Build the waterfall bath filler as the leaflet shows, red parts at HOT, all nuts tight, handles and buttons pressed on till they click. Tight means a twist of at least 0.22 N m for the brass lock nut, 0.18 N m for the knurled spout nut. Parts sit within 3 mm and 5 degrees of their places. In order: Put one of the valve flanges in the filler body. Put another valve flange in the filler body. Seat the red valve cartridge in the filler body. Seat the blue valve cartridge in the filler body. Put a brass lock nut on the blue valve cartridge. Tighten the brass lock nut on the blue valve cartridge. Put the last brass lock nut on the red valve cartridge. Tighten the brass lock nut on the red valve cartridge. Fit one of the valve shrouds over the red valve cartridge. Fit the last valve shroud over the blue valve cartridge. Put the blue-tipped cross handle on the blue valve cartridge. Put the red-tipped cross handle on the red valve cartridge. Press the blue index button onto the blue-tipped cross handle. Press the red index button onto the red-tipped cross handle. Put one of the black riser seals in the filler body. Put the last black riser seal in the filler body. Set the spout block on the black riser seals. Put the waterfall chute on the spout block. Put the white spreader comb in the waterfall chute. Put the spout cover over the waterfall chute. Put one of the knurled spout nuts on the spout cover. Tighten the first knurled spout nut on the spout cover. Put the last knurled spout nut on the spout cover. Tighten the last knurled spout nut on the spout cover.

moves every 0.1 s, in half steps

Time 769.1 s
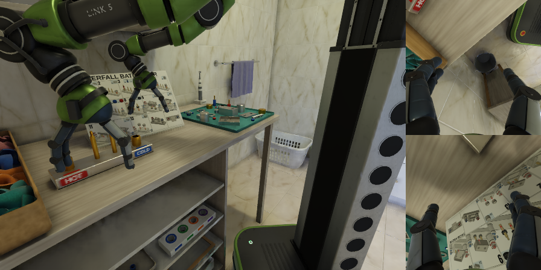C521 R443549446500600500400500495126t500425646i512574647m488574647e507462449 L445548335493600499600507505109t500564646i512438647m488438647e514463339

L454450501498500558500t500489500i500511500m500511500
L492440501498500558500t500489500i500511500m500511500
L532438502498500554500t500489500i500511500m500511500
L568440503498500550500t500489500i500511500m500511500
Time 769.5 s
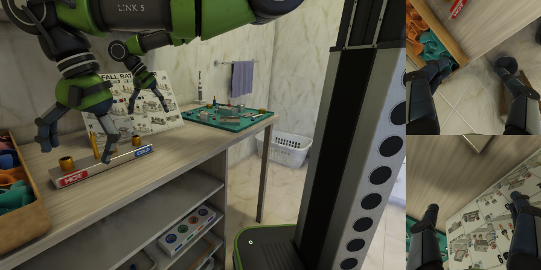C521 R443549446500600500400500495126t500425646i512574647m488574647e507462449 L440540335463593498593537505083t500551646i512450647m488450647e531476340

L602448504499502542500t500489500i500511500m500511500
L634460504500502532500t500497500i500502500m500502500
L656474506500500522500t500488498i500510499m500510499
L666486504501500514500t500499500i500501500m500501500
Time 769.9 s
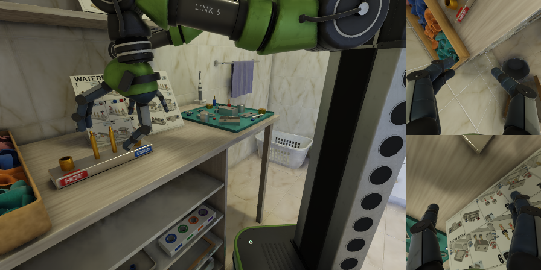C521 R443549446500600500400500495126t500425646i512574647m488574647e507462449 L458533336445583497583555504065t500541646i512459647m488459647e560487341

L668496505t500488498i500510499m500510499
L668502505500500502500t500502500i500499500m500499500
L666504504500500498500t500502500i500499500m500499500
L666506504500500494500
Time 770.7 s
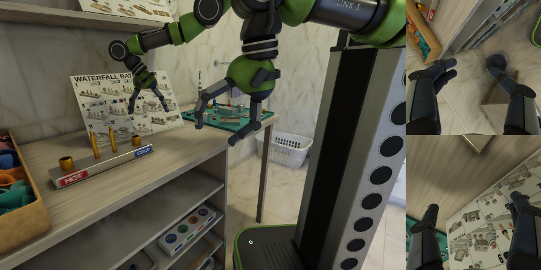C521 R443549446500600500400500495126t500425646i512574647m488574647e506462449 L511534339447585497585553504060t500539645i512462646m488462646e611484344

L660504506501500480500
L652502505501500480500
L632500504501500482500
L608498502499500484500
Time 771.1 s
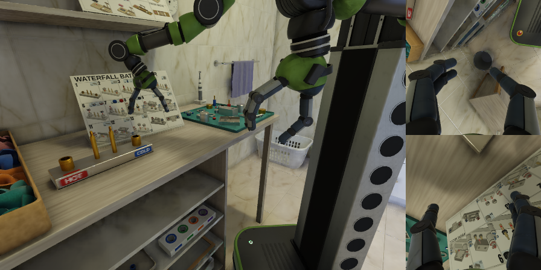C521 R443548446500600500400500495126t500425646i512574647m488574647e506461449 L535534340457590498590543504060t500539645i512462646m488462646e630474345

R502498500 L578498502499500488500
L552500502501500490500
L528500500
L514500501
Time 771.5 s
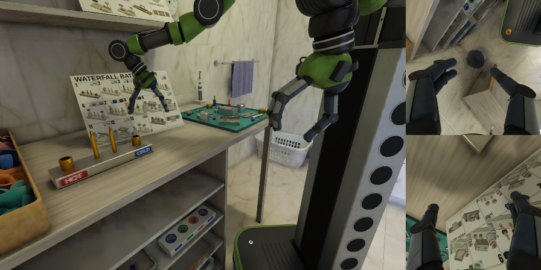C521 R443548446500600500400500495126t500425646i512574647m488574647e506461449 L546534340462592498592538504060t500539645i512462646m488462646e636469345

hold
hold
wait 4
L504498500
hold
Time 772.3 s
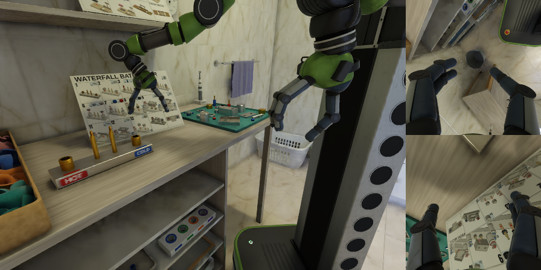C521 R443548446500600500400500495126t500425646i512574647m488574647e506461449 L546534341463593498593537505060t500539645i512462646m488462646e637469345

hold
hold
hold
B502508500
B506522500
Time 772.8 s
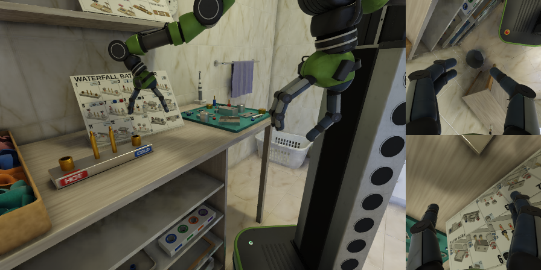C521 R443549444500600499400500495126t500425646i512574647m488574647e506461448 L546534340462593498593538504060t500539645i512462646m488462646e637469344

L500502494 B510533500
B511534500
B508526501
hold
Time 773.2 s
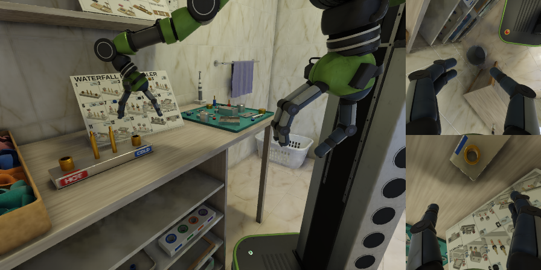C521 R439548428500600501400501495126t500425646i512574647m488574647e502461434 L542535323463593499593537505060t500539645i512462646m488462646e633469332

hold
hold
hold
hold
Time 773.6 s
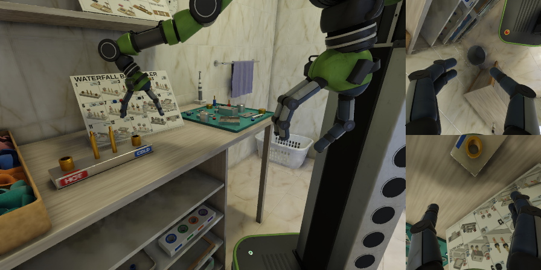C521 R440549433500600499400500495126t500425646i512574647m488574647e503462435 L543534328462593498592538504060t500539645i512462646m488462646e634469330

hold
hold
hold
hold
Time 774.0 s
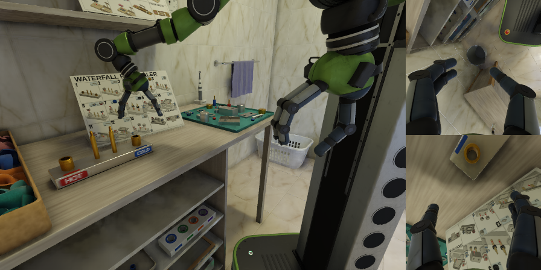C521 R439548430500600500400500495126t500425646i512574647m488574647e502461434 L543535325463593499593537505060t500539645i512462646m488462646e633469331

hold
hold
hold
hold
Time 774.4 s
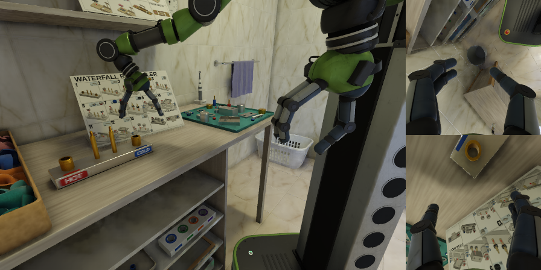C521 R440548431500600500400500495126t500425646i512574647m488574647e503462434 L543534326462593498593538505060t500539645i512462646m488462646e634469331

R484504497499500508500t500501500i500499500m500499500
R472506496501500518500t500510500i500490500m500490500
R474500498500500530500t500512500i500488500m500488500
R488492501499500538500t500511499i500489499m500489499
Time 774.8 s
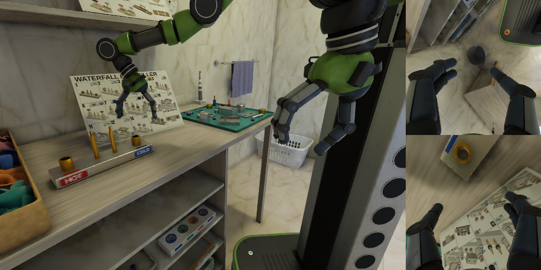C521 R436549430490600500401490495111t500435646i512563647m488563647e504463434 L543534326463593499593537505060t500539645i512462646m488462646e634469331

R507478513499498546500t500510499i500490499m500490499
R530466530500496550500t500511500i500489500m500489500
R550458550502494550500t500512500i500488500m500488500
R575458576507490543500t500512500i500488500m500488500
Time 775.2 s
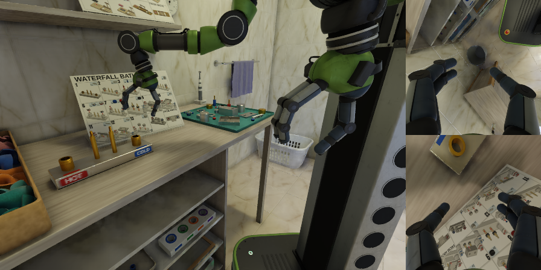C521 R439544436465594499407465493084t500449646i512550647m488550647e525478436 L543534326462593498593538505060t500539645i512462646m488462646e634469331

R591466599512486531500t500512500i500488500m500488500
R602474616517484517500t500512500i500488500m500488500
R605482622519484507500t500503500i500499500m500499500
R607484624522484500500t500509499i500493499m500493499
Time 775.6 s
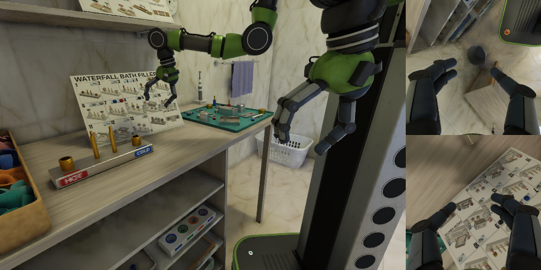C521 R454540454455589502412456481064t500459645i512540647m488540647e547487440 L543534326462593498593538505060t500539645i512462646m488462646e633469331

R607488624522484496500t500504500i500496500m500496500
R607488624521486490500t500505500i500495500m500495500
R607488626521486486500t500506499i500495500m500495500
R605486626520488479500t500517496i500488498m500488498
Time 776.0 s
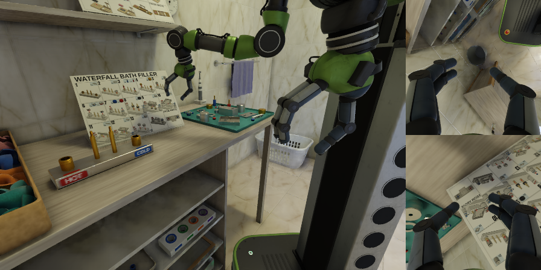C521 R470538474458590508413462469050t500467645i512534646m488534646e560489440 L543534326462593498593538505060t500539645i512462646m488462646e633469331

R605486626516490477500t500505500i500496500m500496500
R605488626512494473500t500495502i500502501m500502501
R605488626510496473500t500490502
R603488626506498470500
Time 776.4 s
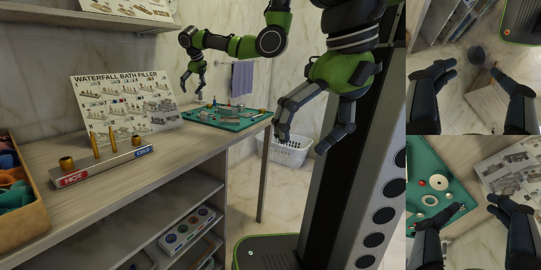C521 R487536495470595513410476463050t500466645i512533647m488533647e563489441 L543534326462593498593538505060t500539645i512462646m488462646e633469331

R603488626502502470500
R601492622496504472500
R596498615492508473500
R581510598490510477500
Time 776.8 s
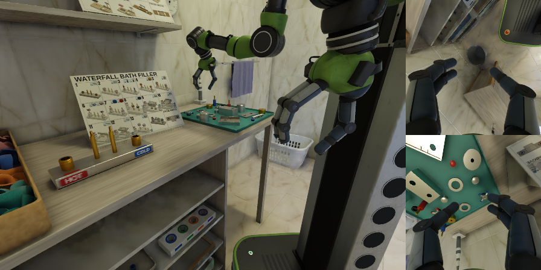C521 R502535514484598511407489466052t500465645i512534647m488534647e560489445 L543534326462593498593538505060t500539645i512462646m488462646e633469331

R562518579490510479500
R540526549491510483500
R520528526493508489500
R509522509494506494500
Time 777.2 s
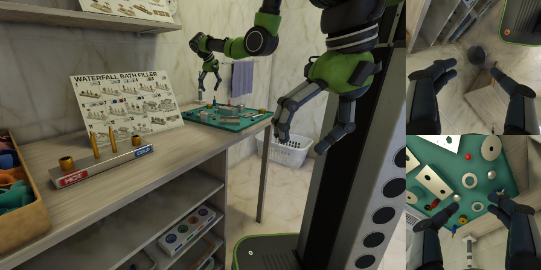C521 R509539522493600506404495471052t500465645i512534647m488534647e556487452 L543534326462593498593538505060t500539645i512462646m488462646e633469331

hold
hold
R500500498
R500500498
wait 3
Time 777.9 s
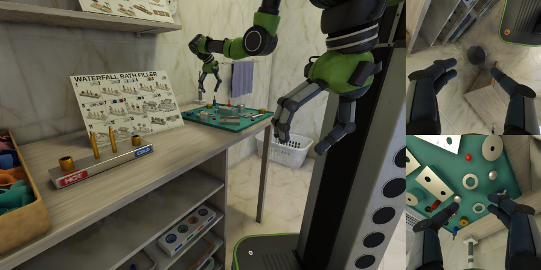C521 R509540522494600505404496472052t500465645i512534647m488534647e555487453 L543534326462593498593538505060t500539645i512462646m488462646e633469331

hold
R502498498
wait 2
R502492498502498500500
hold
R502518496498498498500
R502554496494498494500
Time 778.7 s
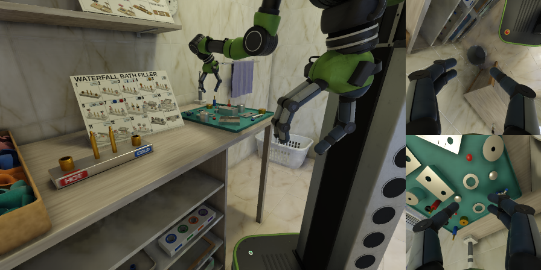C521 R509541522495600505404496471052t500465645i512534647m488534647e555487452 L543534326462593498593538505060t500539645i512462646m488462646e633469331

R504584496493498491500
R504598498493498491500
R504592498492498493500
R502578498
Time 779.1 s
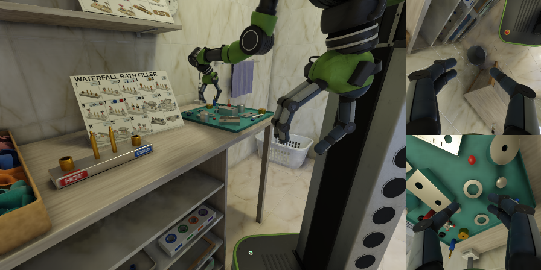C521 R509556522500600501405500470052t500465645i512534647m488534647e553486455 L543534326462593498593538505060t500539645i512462646m488462646e633469331

R502556496
R502538496500498500500
R500522498
hold
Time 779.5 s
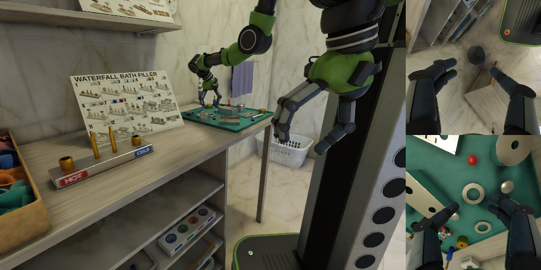C521 R510563522500600500405500469052t500465645i512534647m488534647e551486456 L543534326462593498593538505060t500539645i512462646m488462646e633469331

R500504498500500500500
hold
R502500498
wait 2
R502508498
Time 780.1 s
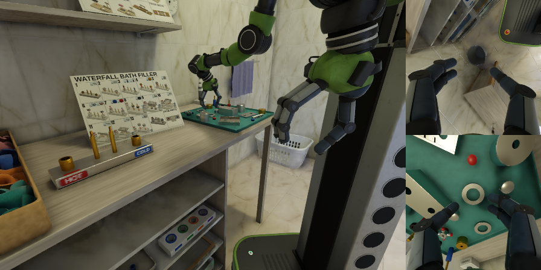C521 R509563522500600500405500469052t500465645i512534647m488534647e551486457 L543534326462593498593538505060t500539645i512462646m488462646e633469331

R502520498
R502534498
R500544498
R502546496
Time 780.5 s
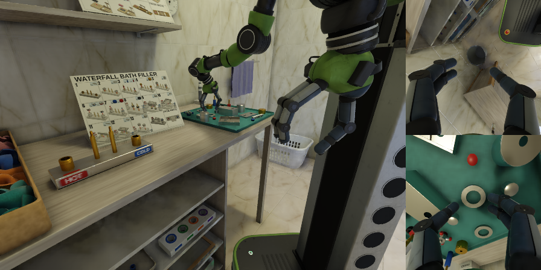C521 R510568522500600500405500469052t500465645i512534647m488534647e550485458 L543534326462593498593538505060t500539645i512462646m488462646e633469331

R500540498
R500528498
R500516498
R502508498
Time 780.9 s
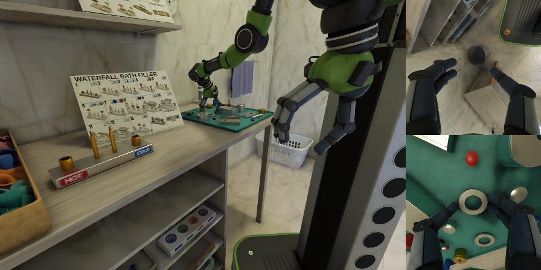C521 R510573521500600500405500469052t500465645i512534647m488534647e548484459 L543534326462593498593538505060t500539645i512462646m488462646e633469331

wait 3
Rt500504500i500495500m500495500
Rt500505500
Ri500499500m500495500
Ri500497499m500497499
Rt500510498i500492498m500492498
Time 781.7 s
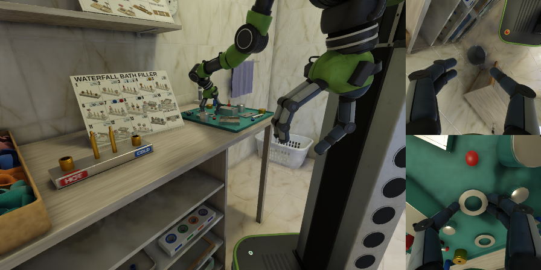C521 R510574521500600500405500469048t500466646i512532647m488531647e548484459 L543534326462593498593538505060t500539645i512462646m488462646e633469331

Rt500517496i500486497m500487497
Rt500516496i500487497
Rt500510498i500491498m500491498
Rt500507499i500493499m500493499
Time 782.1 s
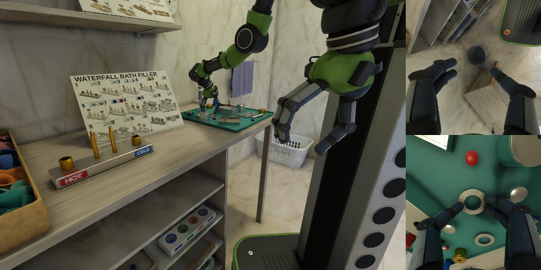C521 R510573522500600500405500469036t500473644i512527646m488526646e548484459 L543534326462593498593538505060t500539645i512462646m488462646e633469331

Rm500492499
Rt500509498i500492499
hold
Rt500511497i500491498m500491498
hold
Rt500512497i500489498m500489498
Rt500513496m500489497
hold
Rt500514496i500488497m500488497
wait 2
R502498498
R502492498
R502486498
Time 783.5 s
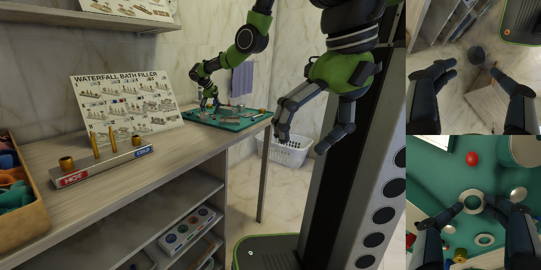C521 R510573521500600500405500469036t500473644i512526646m488526646e549485459 L543534326462593498593538505060t500539645i512462646m488462646e633469331

R500478498
R500468498504498500500
R502456498508492501500
R502438496520482505500
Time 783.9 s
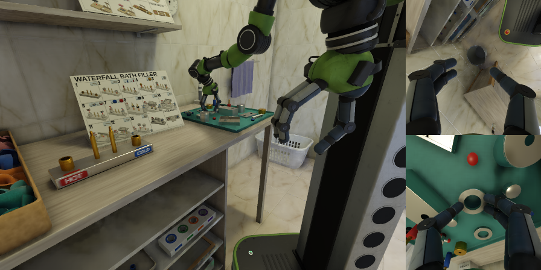C521 R510568522500600502406500467036t500473644i512526646m488526646e551485457 L543534326462593498593538505060t500539645i512462646m488462646e633469331

R502422494533470509500
R504418494543462513500
R505422492545460515500
R504440494539466515500
